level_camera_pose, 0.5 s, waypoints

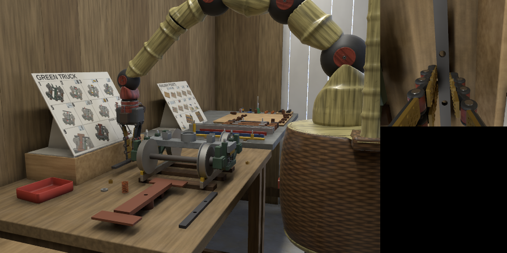R -220 314 1303, 0 100 0, -93 0 37, 17. Base. Camera 364, 0 16 99, 100 1 0
R445578576500600500407500537017 B500500500

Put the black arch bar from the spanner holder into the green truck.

R456546568500600500407500537009
